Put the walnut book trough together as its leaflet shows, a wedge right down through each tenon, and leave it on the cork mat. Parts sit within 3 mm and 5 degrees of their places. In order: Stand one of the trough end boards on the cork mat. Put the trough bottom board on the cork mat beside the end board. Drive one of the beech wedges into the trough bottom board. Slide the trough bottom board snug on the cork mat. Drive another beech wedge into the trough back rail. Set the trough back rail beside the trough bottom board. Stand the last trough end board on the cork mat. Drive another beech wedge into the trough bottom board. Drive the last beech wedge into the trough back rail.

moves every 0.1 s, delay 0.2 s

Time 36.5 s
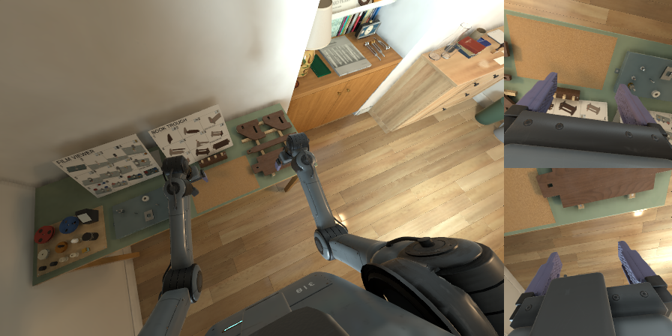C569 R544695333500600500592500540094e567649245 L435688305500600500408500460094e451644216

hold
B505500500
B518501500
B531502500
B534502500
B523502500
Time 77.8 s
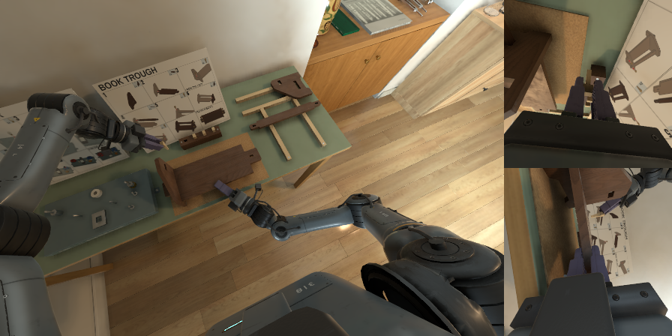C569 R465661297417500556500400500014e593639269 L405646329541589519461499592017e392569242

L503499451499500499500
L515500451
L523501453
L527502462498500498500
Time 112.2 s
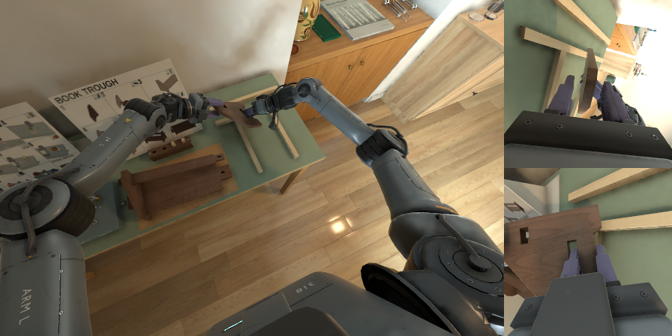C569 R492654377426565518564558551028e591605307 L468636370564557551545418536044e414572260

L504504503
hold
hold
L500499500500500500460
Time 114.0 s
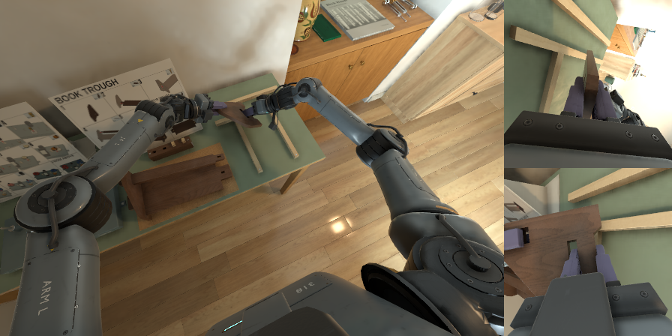C569 R492654377427566519564557551028e591604307 L471639373564557552544418536018e419575262

hold
hold
hold
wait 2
L500498500500500500500
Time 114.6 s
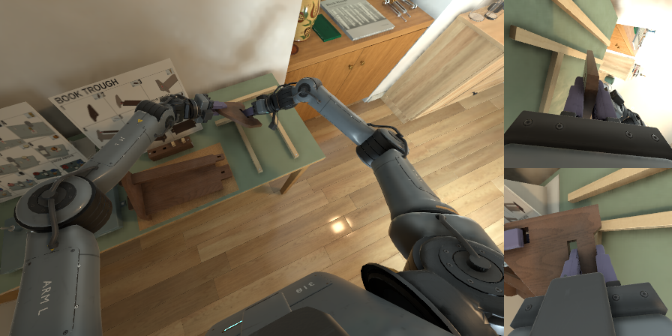C569 R492654377427565519564557551033e591604307 L471639373564557552544418536018e419575262

R500501500
hold
L500500501
R501499500
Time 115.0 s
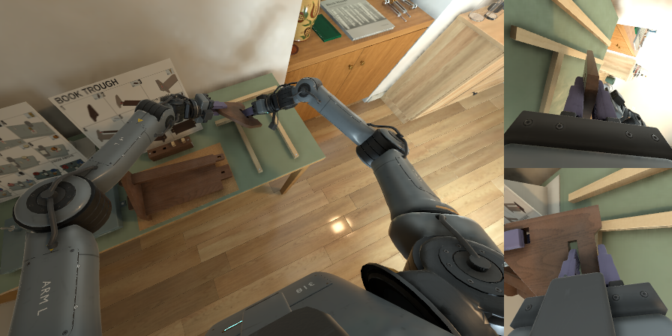C569 R492654377427565519564558551033e591604307 L471639373564557552545418536018e419575262

R504496500
R509492498
R513489496
R518484495
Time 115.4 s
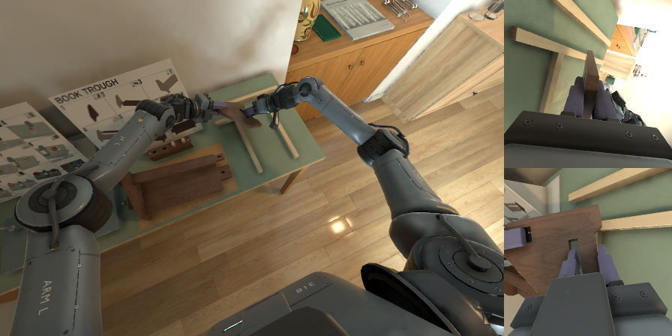C569 R493653376427565519564557551033e592604307 L471639373564557552545418536018e419575262

R521479494501500499500
R519477492504500497511 L500499500
R512479489507499494500
R500480487512498491500 L498499500499500500500
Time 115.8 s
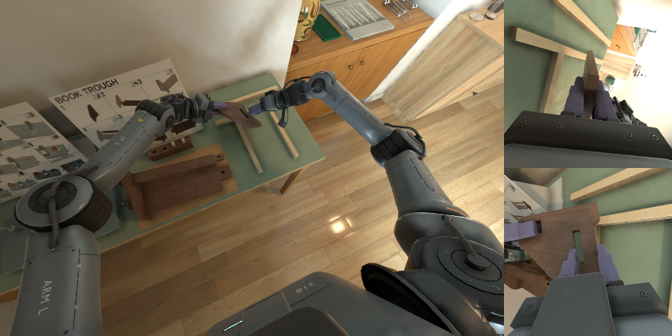C569 R502645374428566520565556552033e600602305 L471639373564557552545418536018e419575262

R488482486517498487500 L496499500498499502500
R480485485519498484500 L493498500497499504500
R478485484520498484500 L490498499495498506500
R477484484520498484500e479493513 L487497499493497508500
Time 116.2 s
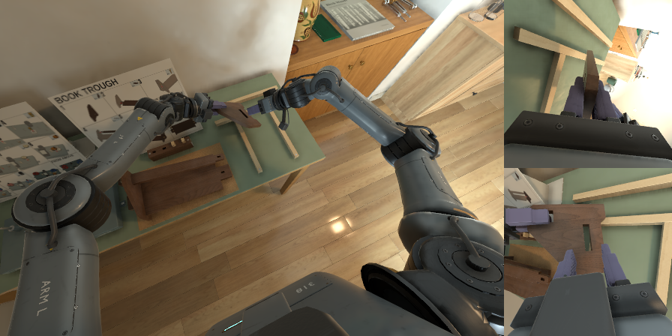C569 R500637368438572533571533563044e605599304 L470639373562560551546420538018e419574262

R478484484520499483500e473493515 L485496499491497509500
R478483485520499483500e466492516 L484496499491497509500
R478483485520498483500e461492515 L484496498491497510500
R477485485520498484500 L484497498491497510500
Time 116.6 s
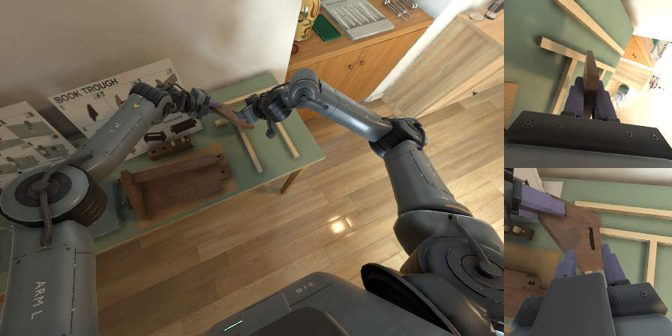C569 R489629360457571556572489568044e592595311 L464637372550574545555433550018e424566265

R475490485518499486500 L486496499492497508500
R474497488514499489500e455494507 L489496499494498507500
R474507491510499492500e463496503 L492498499496499505500
R479513494506500495500 L496498500498499502500
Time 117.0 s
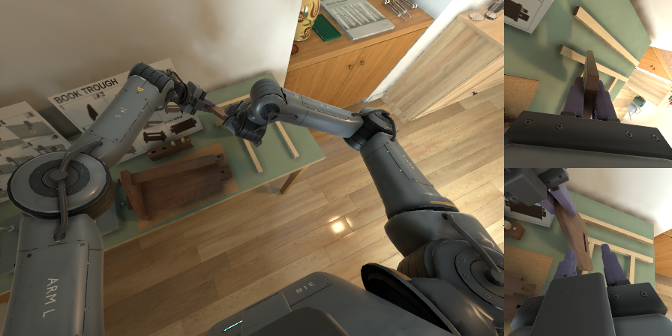C569 R478624353469561573564457563044e572592316 L457636371538585537561447559018e433561268

R484514496
R491510498
R497505500
hold
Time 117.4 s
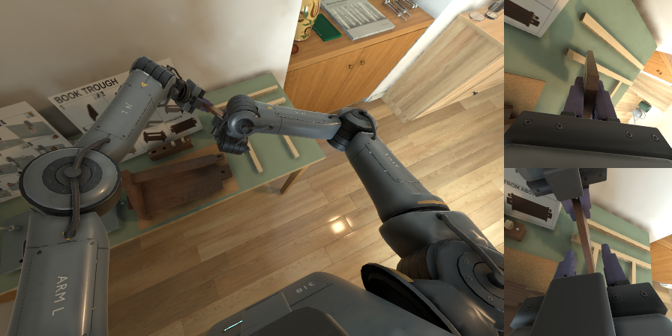C569 R471629351472558577562450560044e565593315 L456636371535587535562450561018e435561269

hold
hold
R498503503
R497506508
R495512516
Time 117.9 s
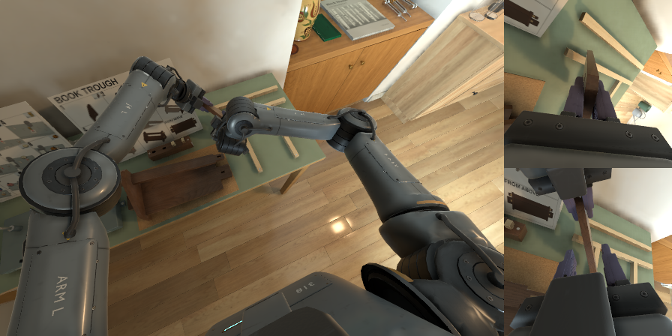C569 R471630351472558576562450560044e564593315 L456636371536587535562450561018e435561269

R492516522500499500500
R491519524
R490519525
R491516522
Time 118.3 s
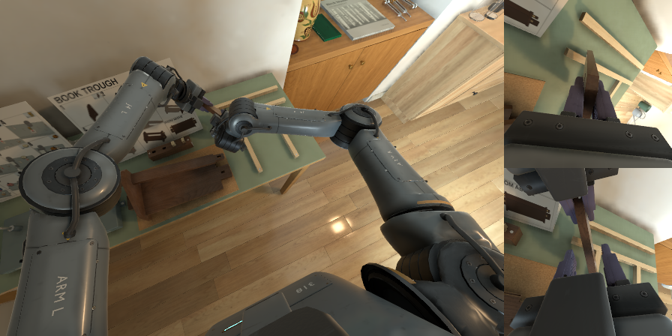C569 R468636359472558576562450561044e566588317 L456636371536586535562450561018e435561269

R493512517e494493502
R496508510e496494502
R498504505
R499502502
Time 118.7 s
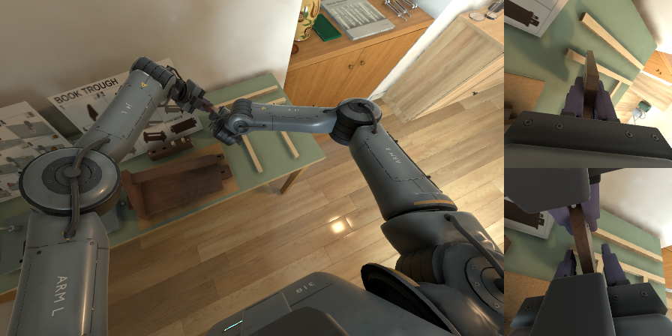C569 R465642367472558576562450561044e563586317 L456636371536586535562450561018e435561269

hold
hold
R500500500500500500460
R500500500500500500460
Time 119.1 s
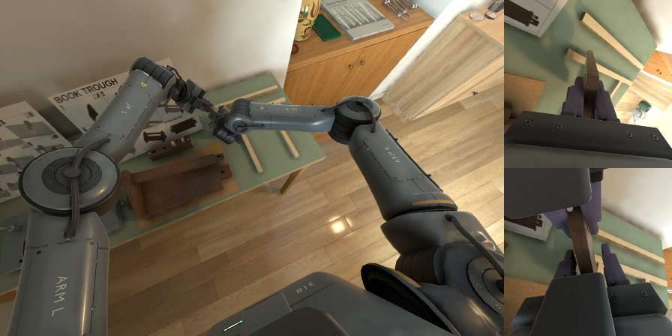C569 R464643368471558576562450561044e563586317 L456636371536586535562450561018e435561269

R500500500500500500460
hold
hold
R500500500500500500472
hold
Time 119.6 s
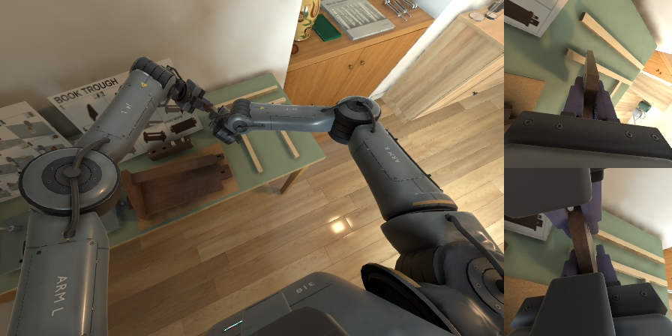C569 R464643368471558576562450561018e563586317 L456636371536587535562450561018e435561269

R500500500
hold
hold
hold
hold
L500500500500500500526
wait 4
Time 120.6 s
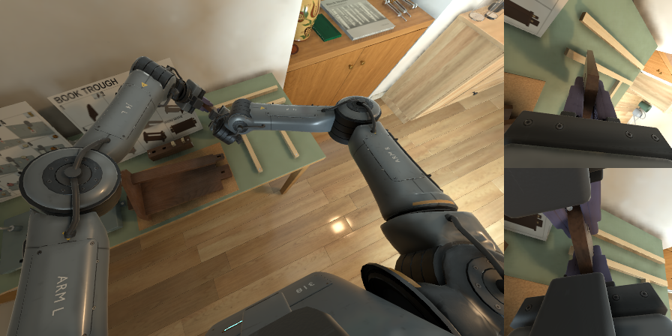C569 R464643368471558576562451561018e563586317 L456636371535587535562450561032e435561269

hold
L499498499
L498495498
L495489496
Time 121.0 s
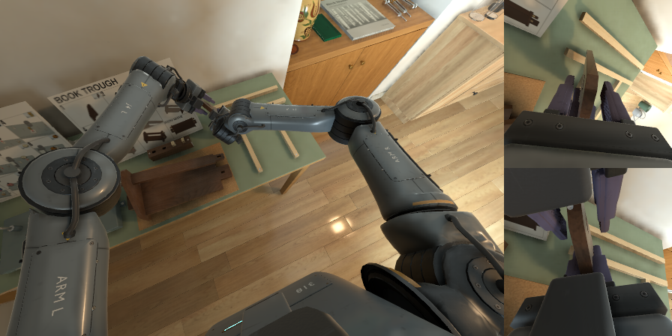C569 R464643368471558576562451561018e563586317 L456636371536587535562450561044e435561269

L493483493
L490477490
L488473487500500501500
R503499500500501501500 L485474481500502505500e479467486
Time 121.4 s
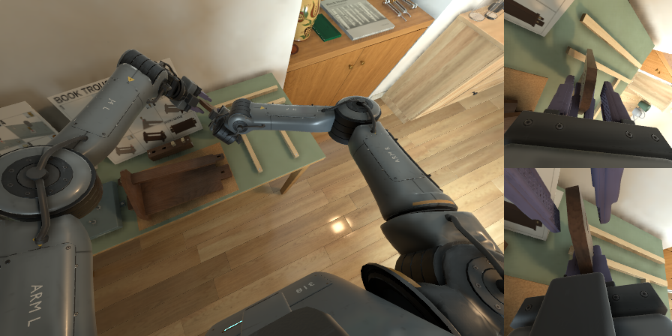C569 R464643368471558576562451561018e563586317 L453628368535586536562450561044e427554266

R509499499499502503500 L483480474499504510500e480465483
R519499499497504505500 L482489468499506515500
R531499498494507508500 L483498464499507520500
R539499498493510511500 L482503461500508522500
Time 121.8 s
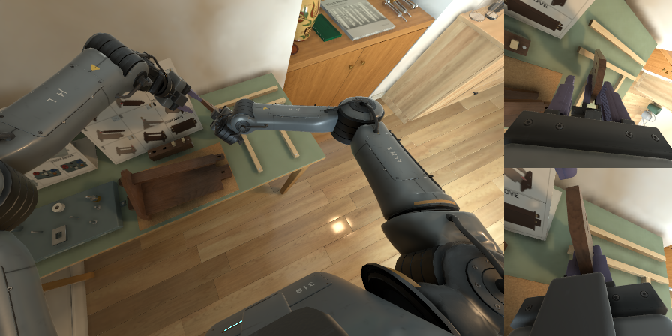C569 R467643368471558576565453560018e565586317 L447620359527590534569457558044e420543260

R544499498492511512500e542506494 L481506460500508523500
R545497497491511513500e544503492 L478509459499508523500e493482487
R546497497491512513500e544503489 L478511459499508522500e492489488
R544498497492511513500e542502487 L478513460499507520500
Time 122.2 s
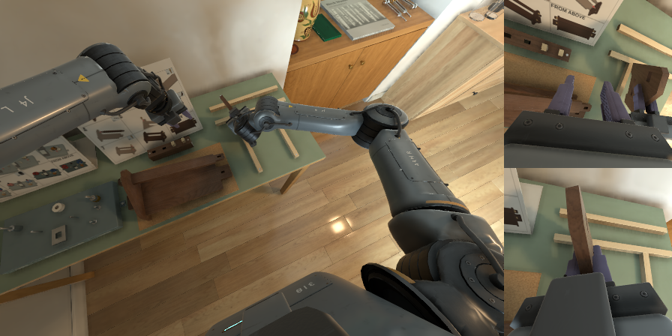C569 R484643367472563573579473554018e581590316 L439621342499595533586484549044e415531253

R540498497493510512500e538499487 L478514462499506517500e491496492
R533499498494508509500e530497489 L482512470499505514500e488506495
R521499499495506506500 L488508480499503510500e488510497
R512499500497503504500 L493504489499502506500e492508499
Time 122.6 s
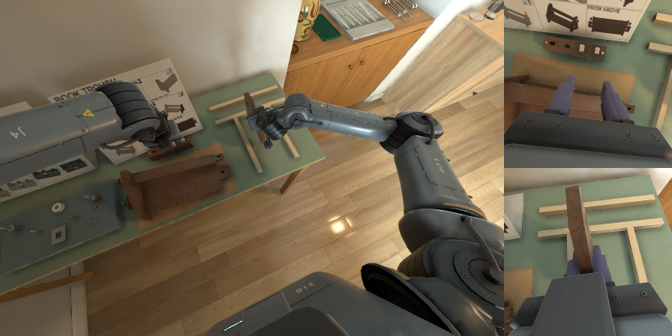C569 R503642366472566570591495542018e599590311 L429627324476591533591509540044e411527248

hold
L500501500500500500500
hold
hold
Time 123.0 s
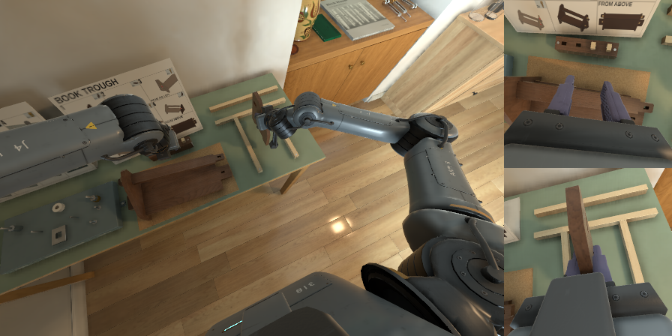C569 R508642366471567568592501539018e605589308 L427629320470590533591516537044e407530247

hold
B499501500
B495506500
B488516500
B480528500
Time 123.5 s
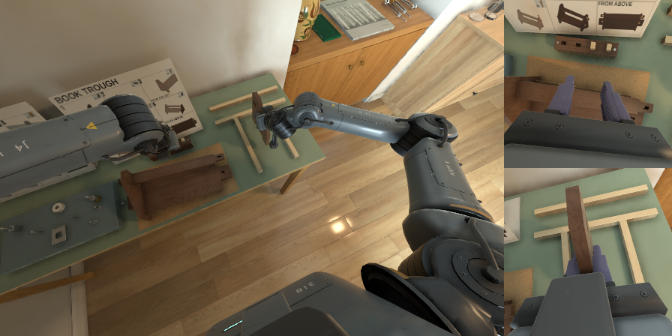C569 R508641366471567568592500539018e605589308 L427629320471590533591516537044e408530247

R498501496500501500500 B473538500
B468544500
B466547500
B466547500
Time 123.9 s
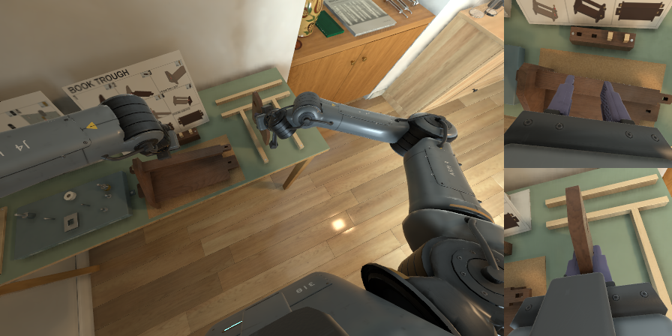C569 R508641366472567568592500538018e607589311 L427629320470590533591516537044e409530250

B469544500
B473538500
B479529499
B487518499
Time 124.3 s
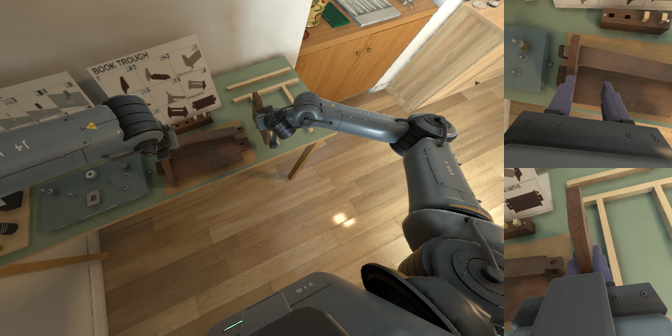C569 R508642365472567568592500538018e605589309 L426629320470590533591516537044e408530247

B495507500
hold
hold
hold
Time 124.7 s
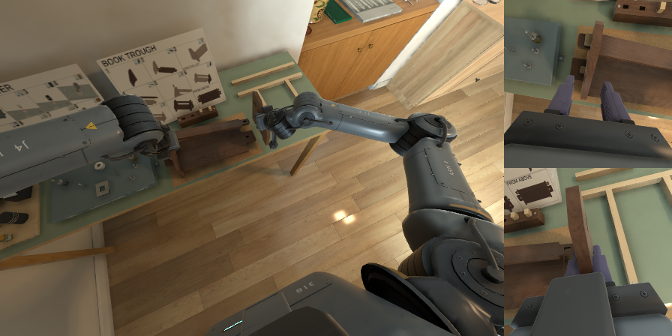C569 R508642365472567569592500538018e605589308 L427629320471590533591516537044e408530247

hold
hold
hold
hold
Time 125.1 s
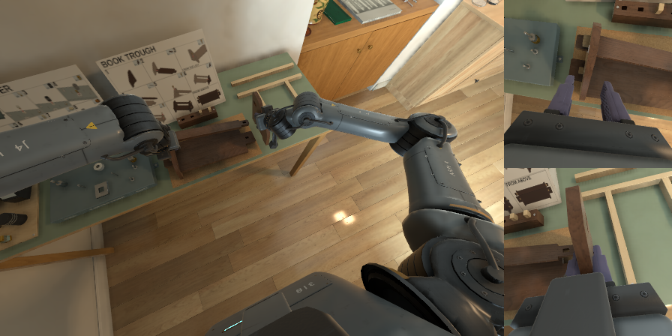C569 R508641366472567569592500538018e605589308 L427629320471590533591516537044e408530247

hold
L498505502
L496511504
L494519508e495520506
L491526511e493527507
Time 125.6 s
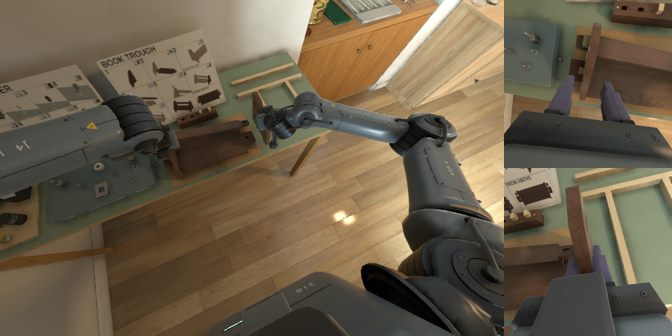C569 R508641366472567569592500538018e605589308 L426630321471590533591516537044e407532248

L489531512
L489530513e497526507
L491527511501501500500e495528505
L493522508e496522503
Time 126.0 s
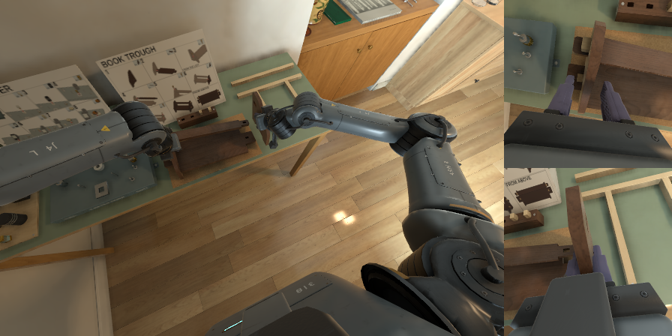C569 R508641366472567569592500538018e605589308 L422642325470590533591516537044e406544251

L495514505
L497507503
hold
hold
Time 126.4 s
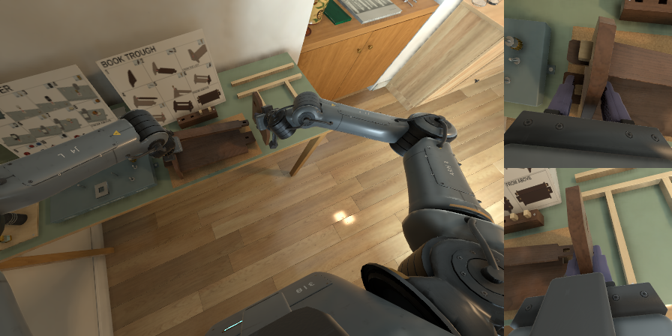C569 R508641366472567568592500538018e605589308 L419650328471590534592516537044e405550252

L500500500500500501460
L500500500500500501460
L500500501500500500460
hold
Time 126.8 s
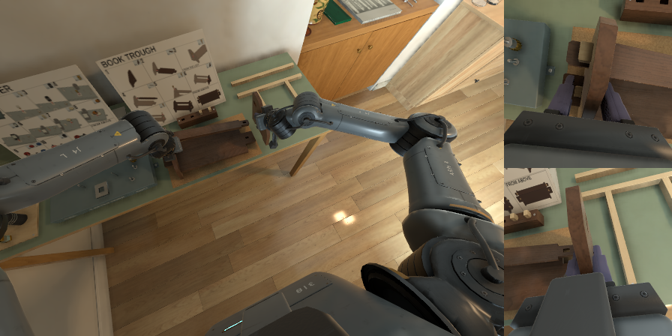C569 R508641366472567569592500538018e605589308 L419651329470589534592517537044e405550253

L500500500500500500463
hold
hold
hold
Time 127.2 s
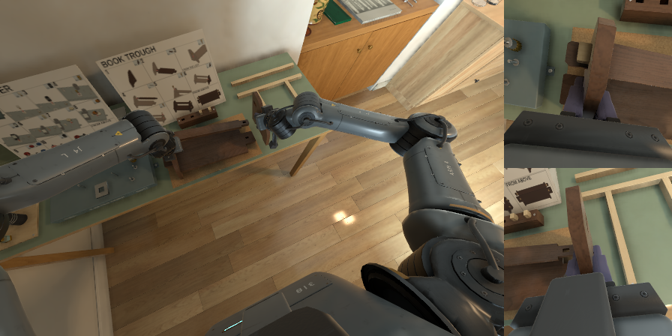C569 R508641366472567569592500538018e605589308 L419651329470589534591516537018e405550253

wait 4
L500500499500500499500
L499500499500500498500
L498500499501500497500
L497499498501500496500
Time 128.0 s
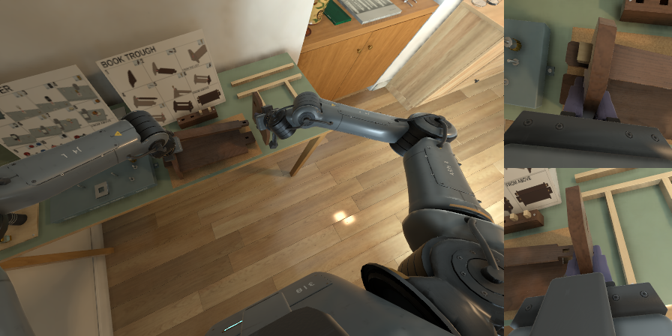C569 R508641366472567569592500538018e605589308 L419651329471589534592516537018e405550253

R499501499 L496500498502500495500
R498503499 L496500498502500495500
R497505499 L495500498502500494500
R496507498 L495500498502500494500
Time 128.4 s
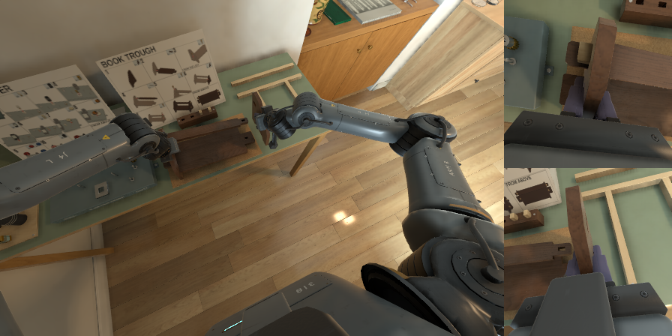C569 R508642365472567569592500538018e605589308 L418651328476590536592509537018e401550249

R495509497 L495500498502500494500
R494509497 L495499498502499494500
R494509497 L495499498502499494500
R495508497500501501500 L496499499503500493500
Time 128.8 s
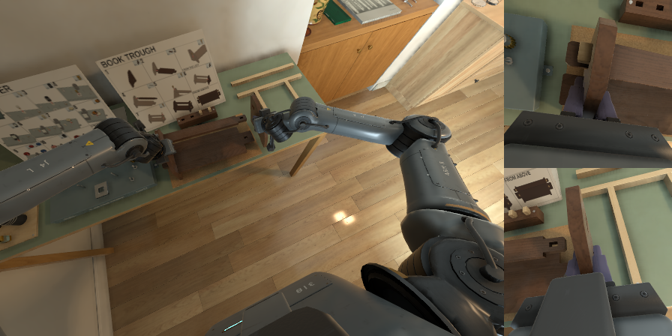C569 R506645365472567569592500538018e604591308 L416651327483590539593501537018e396551245

R497506498 L496499499503500493500
R497503499 L497499500502500493500
L498499500502500495500
L499500500502499496500
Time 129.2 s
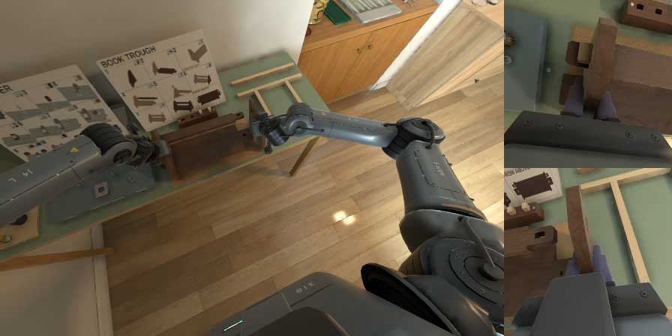C569 R504649364472567569593501537018e602593308 L414651327489590542593494537018e391552240

hold
hold
hold
hold
L500500501501500497500
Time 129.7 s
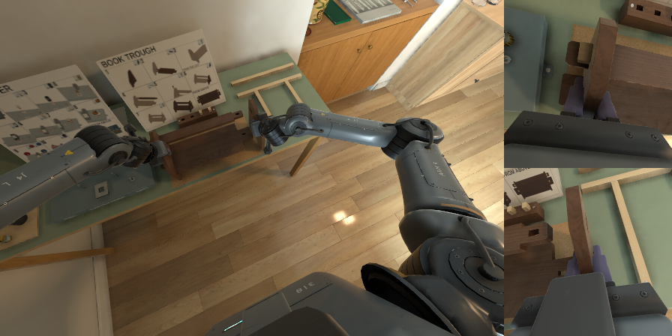C569 R504649364472567569593501537018e602593308 L413651326491590542593492537018e390553238

L500500502
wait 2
R498499499501500499500
R495499498
R491500496500500499500
